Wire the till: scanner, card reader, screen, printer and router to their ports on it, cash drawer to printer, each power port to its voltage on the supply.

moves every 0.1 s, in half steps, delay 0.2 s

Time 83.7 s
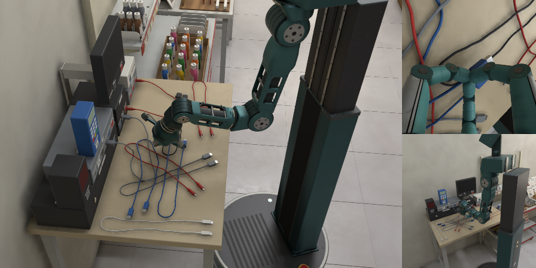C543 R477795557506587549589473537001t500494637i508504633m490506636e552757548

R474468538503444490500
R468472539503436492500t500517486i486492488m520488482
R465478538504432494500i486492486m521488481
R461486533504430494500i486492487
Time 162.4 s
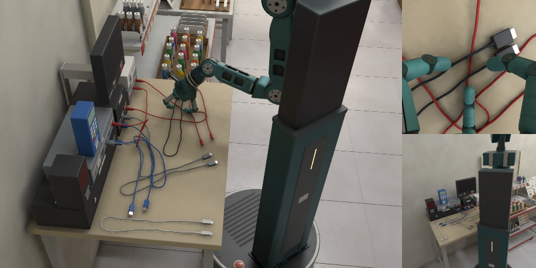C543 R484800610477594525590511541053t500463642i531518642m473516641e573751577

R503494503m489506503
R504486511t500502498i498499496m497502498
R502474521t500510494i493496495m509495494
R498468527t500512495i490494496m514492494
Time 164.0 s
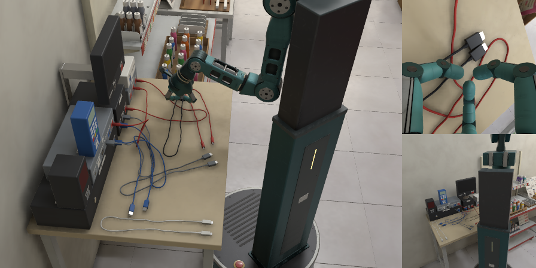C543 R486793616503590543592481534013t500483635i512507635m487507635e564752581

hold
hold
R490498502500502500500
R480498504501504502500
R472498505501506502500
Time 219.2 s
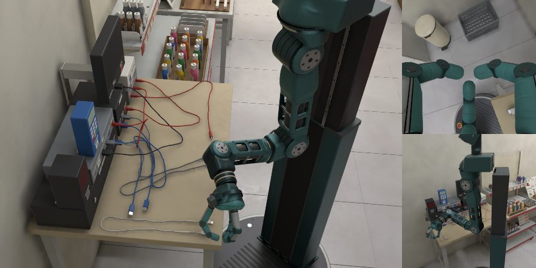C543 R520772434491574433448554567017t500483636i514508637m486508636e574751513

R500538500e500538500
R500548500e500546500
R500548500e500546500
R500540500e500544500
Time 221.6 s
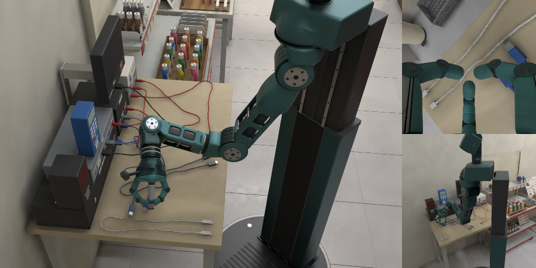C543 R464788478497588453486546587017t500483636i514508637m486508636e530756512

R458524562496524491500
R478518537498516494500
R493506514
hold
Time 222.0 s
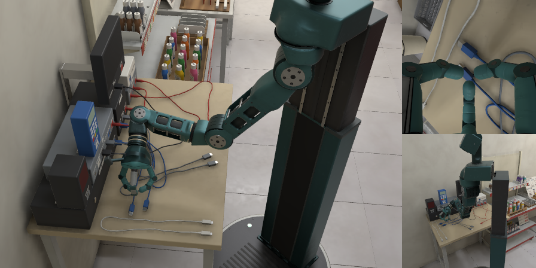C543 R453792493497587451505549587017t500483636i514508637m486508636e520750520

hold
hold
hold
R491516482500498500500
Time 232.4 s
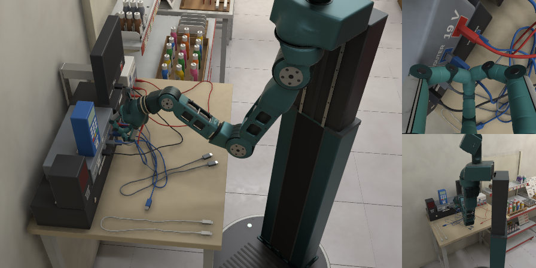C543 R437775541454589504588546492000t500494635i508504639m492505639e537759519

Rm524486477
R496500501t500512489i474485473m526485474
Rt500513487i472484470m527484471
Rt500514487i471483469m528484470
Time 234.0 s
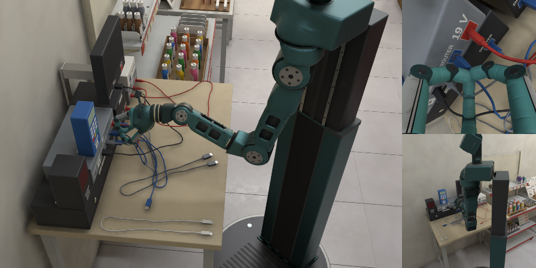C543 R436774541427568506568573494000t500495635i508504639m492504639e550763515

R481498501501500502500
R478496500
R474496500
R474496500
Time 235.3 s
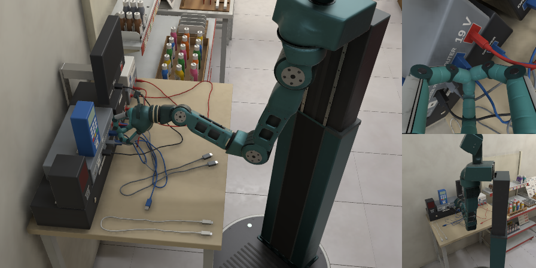C543 R434774542426567506567574494000t500495635i508504639m492505639e548762515

hold
hold
hold
Rt500512488i474485472m526485473
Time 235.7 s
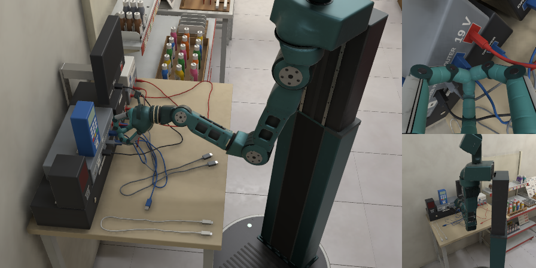C543 R435774542426567507566574494000t500495635i508504639m492504639e550762515

Rt500503495i486492485m514492486
R500500500t500491501i502501495m498501495
Rt500487502i508505497m492505497
Ri509505498m491505498
Rt500494501i508505500m491505500
Ri503502501m493504501
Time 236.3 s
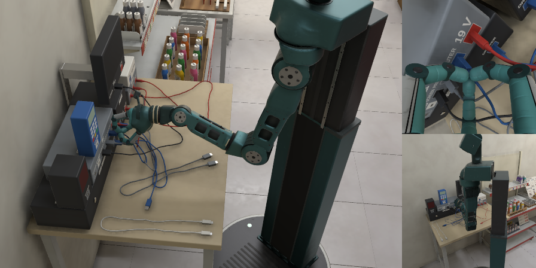C543 R434774542426567507567574494007t500487635i510506636m490506635e549762515

hold
hold
R502500499
R504500499m499500501
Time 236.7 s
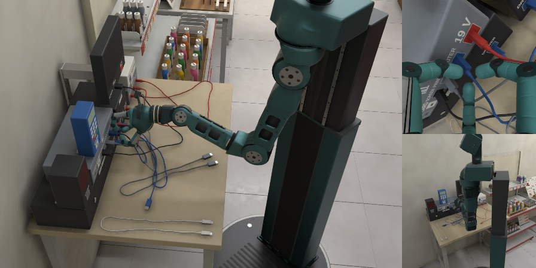C543 R435774542426567507567574494022t500481636i517510636m482510636e550762515

R506498498i499500500m500500501
R506496500m501500501
R508492499
R514484499m501499501
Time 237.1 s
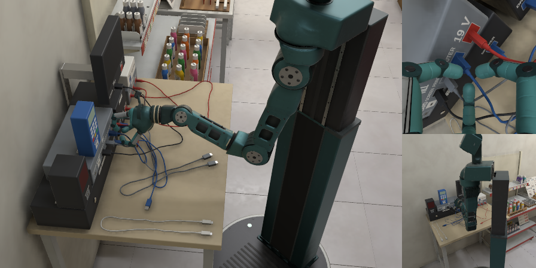C543 R435774542426567507567574494023t500481636i516509637m482511636e550763515

R523472499m502499500
R534464488500498500500i499500500m501499500
R544468470499492498500t500504498i494497497m506497496
R552476447499486496500t500502500i499499500m502499500
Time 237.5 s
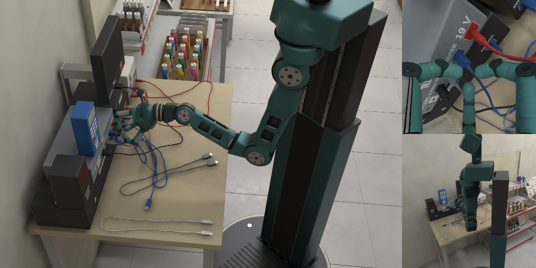C543 R438771541426567506567574494021t500481636i516509637m483510637e552763514

R558482429499480496500t500504498i495497497m506497497
R563488415500474494500t500499501i502501501m499500501
R569494403500470494500t500499501
R573498393500464494500
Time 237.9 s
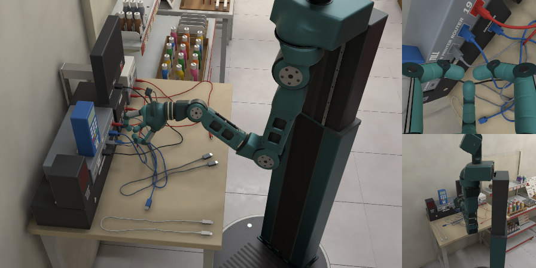C543 R448765531427568500568573500014t500484636i513507635m486508636e560764511

R578502387499460492500
R580504382501454491500
R581506379501450493500
R581506379500448494500
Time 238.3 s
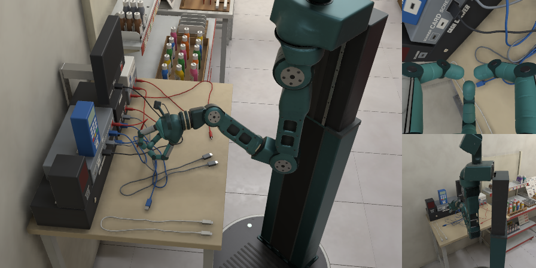C543 R463765510432572483570570516017t500483636i514508636m486508636e572764507

R582506383498446494500
R580508388499446496500
R579508395497448497500
R572506406495452498500
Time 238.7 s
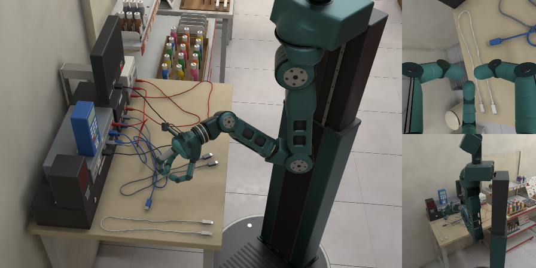C543 R480766484446575462563566541017t500483636i515508636m486508636e582763507

R565504416496454500500
R554504431496460500500
R543504446496468500500
R529504465496480500500
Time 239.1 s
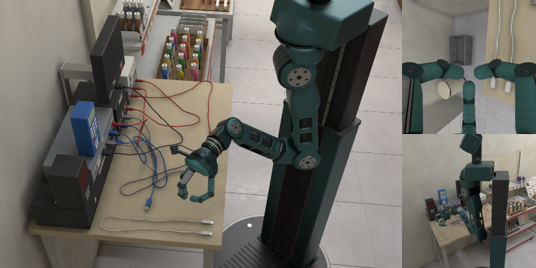C543 R496767464462575445546567559017t500483636i515508636m486508636e586762510

R513502484497490499500
hold
R498500501
hold
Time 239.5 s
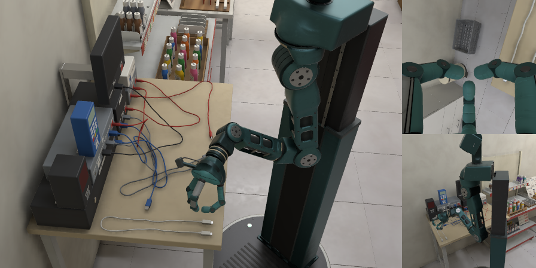C543 R503768456472573438536568564017t500483636i515508636m486508636e586762512

B500500498
B499500491
B498500481
B498500470
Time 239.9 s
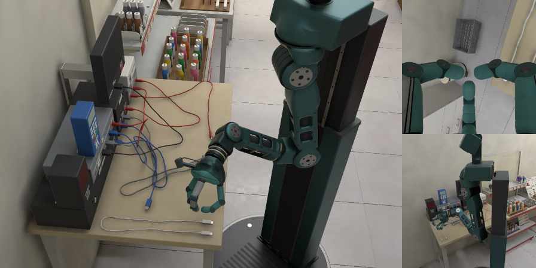C543 R502768456472573438537568564017t500483636i515508636m486508636e586762512

B497500460
B496500451
R498500501 B495500443
B495500436
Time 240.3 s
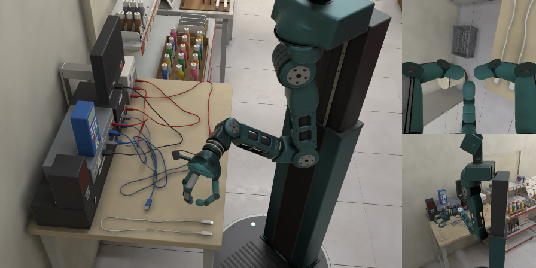C543 R497768464466573441542568560017t500483636i515508636m486508636e585762512

B495500429
B494500423
B494501419
R501500502 B493501417
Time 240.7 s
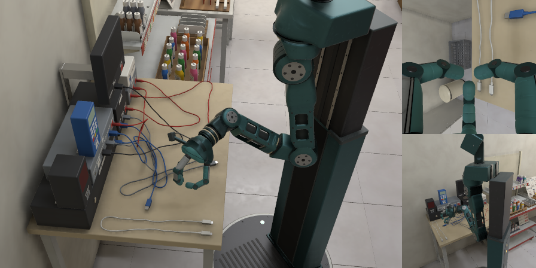C543 R489768482456573448553568551017t500483636i515508636m486508636e585762513

B493501415
B493501415
B494501415
B494501417
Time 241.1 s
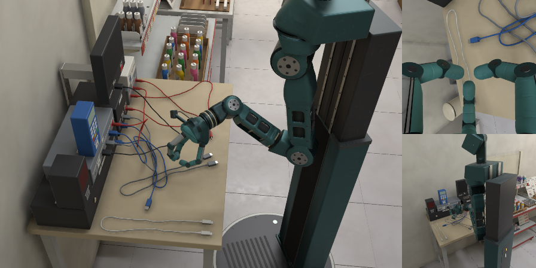C543 R485768507445573460564568537017t500483636i515508636m486508636e585762513

B494501420
B494501426
B494501432
B495501439
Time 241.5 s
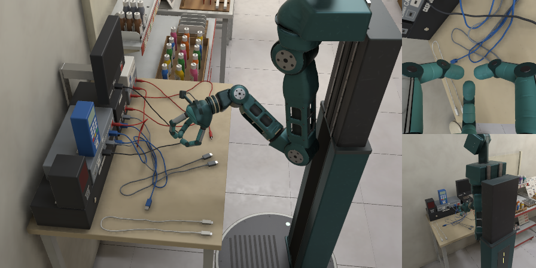C543 R486768531437573474570568521017t500483636i515508636m486508636e584762514

R499500498 B496500446
B497500454
B497500463
B498500473
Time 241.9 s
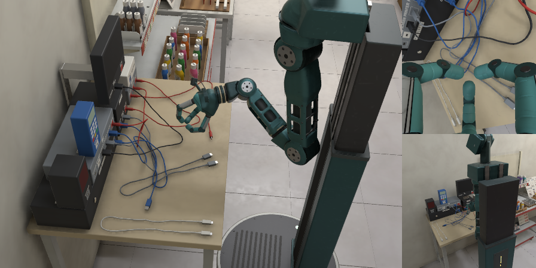C543 R491768548434573485573568509017t500483636i515508636m486508636e585762515

B499500484
R499500498
hold
R499500498
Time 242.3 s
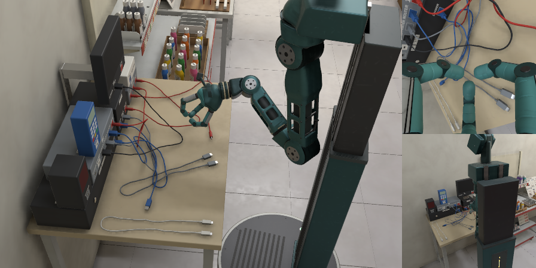C543 R493768555433573490573568504017t500483636i515508636m486508636e585762515

hold
hold
R499500496500498500500
R490506480501486497500
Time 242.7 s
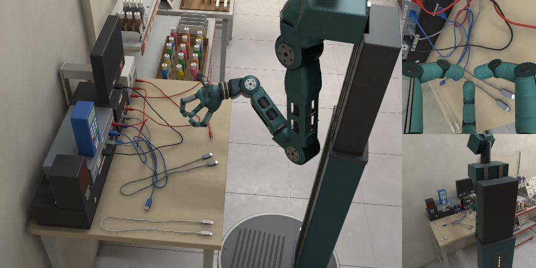C543 R493768555433573490573568504017t500483636i515508636m486508636e585762515

R479514463503472497500
R469522444505458496500
R462526427505448496500
R457528414507438495500
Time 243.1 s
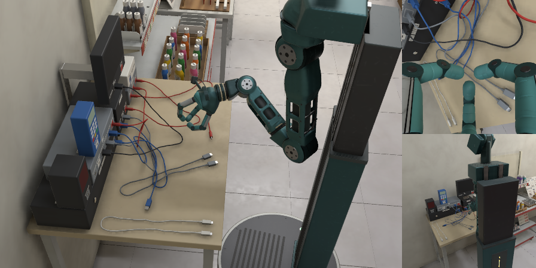C543 R490770549436575483573566514017t500483636i515508636m486508636e584762518

R454532406509430494500
R454534400509426496500
R452536396509428496500
R452536396509430496500
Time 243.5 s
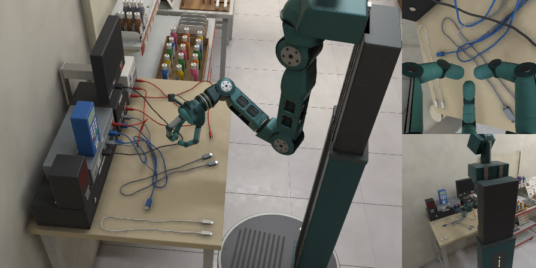C543 R482776531452579461561562549017t500483636i515508636m486508636e575764528

R454538402509436496500
R456538412509446496500
R459538419510454494500
R461540436510466494500
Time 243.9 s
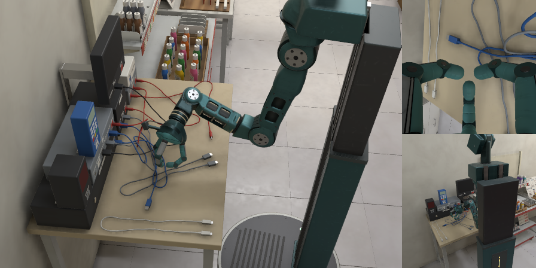C543 R473784510476583450533556576017t500483636i515508636m486508636e556763535

R466538453510478494500
R480524476506490498500
R493508492
hold
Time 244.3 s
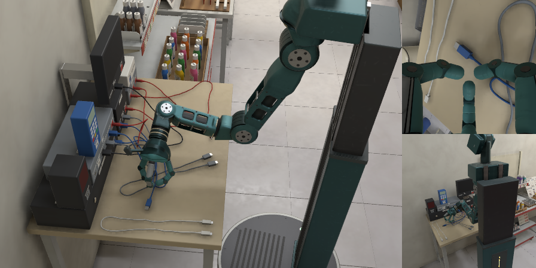C543 R465792498491587452517549586017t500483636i515508636m486508636e540758534

R503498501500500500500
hold
hold
hold
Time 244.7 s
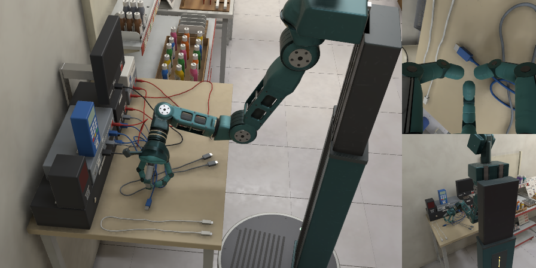C543 R465792498491587452517549586017t500483636i515508636m486508636e539758534

hold
R496516484
R491530471
R491540473500498500500
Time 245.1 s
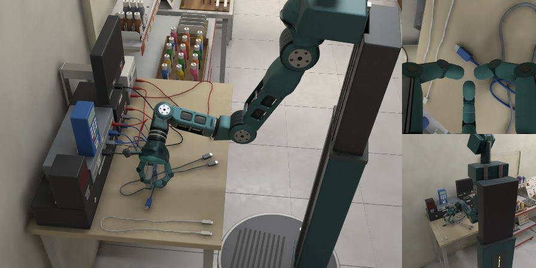C543 R465793498491587452517549586017t500483636i515508636m486508636e539758534

R493540483
R499536492
R501530497
R501524502
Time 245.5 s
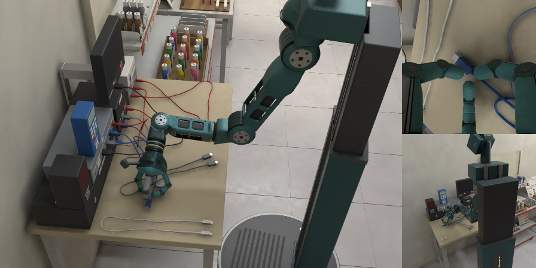C543 R463801493491587452516549586017t500483636i515508636m486508636e537757532

R500518500
R501516502502500499500t500502501i498499501m502499501
Rt500504501i496498501m503498501
hold
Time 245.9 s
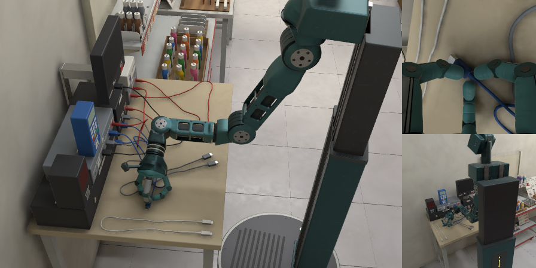C543 R463803493490587452516549586017t500483636i514508636m486508636e537757532

Ri495497500m504498500
Rt500504501i495497500m505497500
Ri499500499
Rt500502499i495497495m505497496
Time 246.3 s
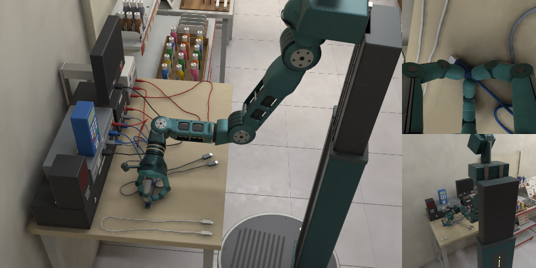C543 R463803493490587452516549586011t500484636i511506638m489506637e537757532

Rt500509494i486492487m514492488
Rt500515489i478488479m521488478
Rt500516489i476486477m523487476
Rt500510495m522487478
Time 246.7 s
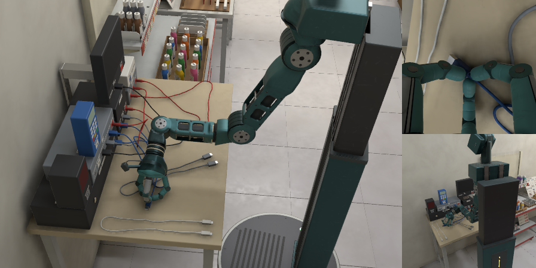C543 R463803493491587452516549586005t500488632i509505636m491505636e537757532

Ri477487478
R502512499t500509495
R502508499i476486477m523487477
R502506499t500509494i476486476m524486476
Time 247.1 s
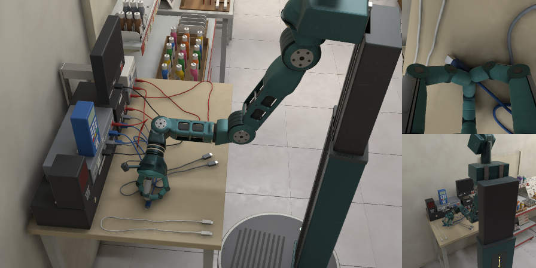C543 R463803493491587452516548586000t500494630i508505636m492505636e537757532

R502502499t500510494
R502498499t500510493i475486475
R502490499
R502480499t500511492m525486474
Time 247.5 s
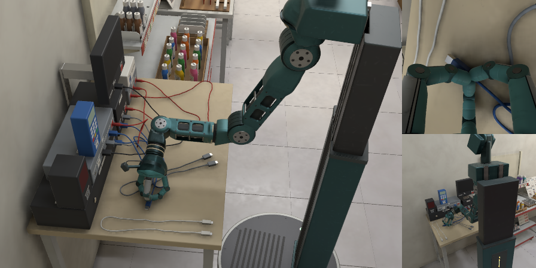C543 R463803493491588453516548586000t500494631i508505637m492505637e537757532

R500472500i474485474
R500468500
R500478500m525485474
R500492500i474485473
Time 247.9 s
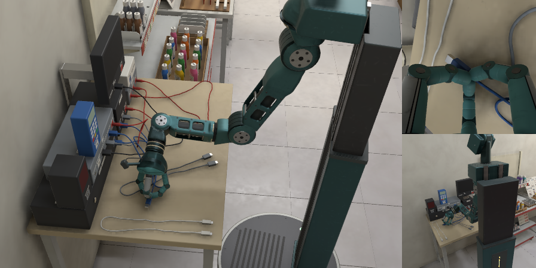C543 R464799493491587452516548586000t500494632i508505638m492505637e537757532

Rt500512491m526485473
hold
R501498502
R504488516500502500500i473485472
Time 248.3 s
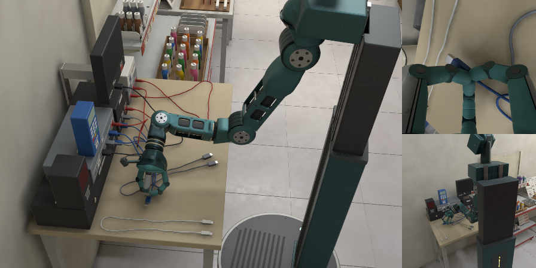C543 R464797493491587452516548586000t500494633i508505638m492505638e537757532

R509476533500508500500m526485472
R514462557500514500500
R521454574500518500500
R528452590500526500500
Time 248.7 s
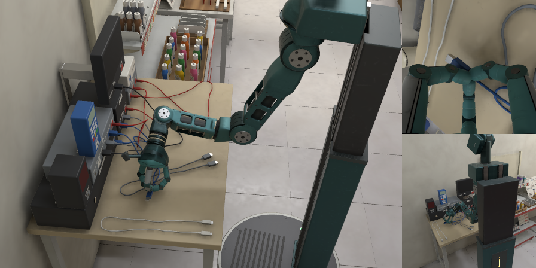C543 R465794497489587453519549585000t500494633i508505638m492505638e539758533

R536456602500532500500
R545464611500536500500
R553472617499540498500
R555480620499544498500
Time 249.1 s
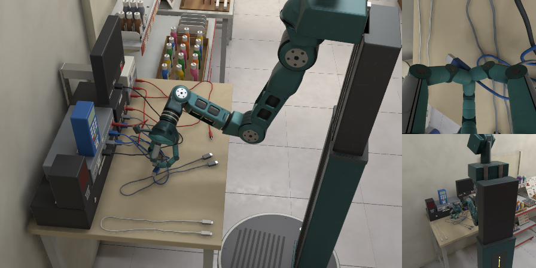C543 R471784517480587456535549580000t500494633i508505638m492505638e548761537

R553486621500548500500
R545492624500550500500
R540494626501550497500
R531494630501552497500
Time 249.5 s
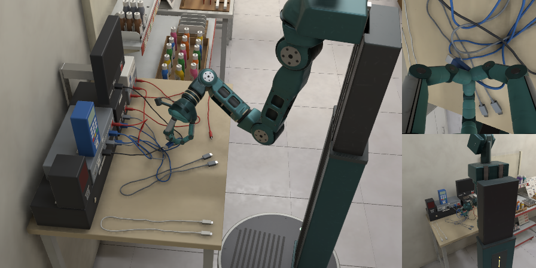C543 R482780541467587463558550564000t500494633i508505638m492505638e560763538

R523496633502552499500
R516498631502550499500
R509498634502550499500
R498500634502548499500
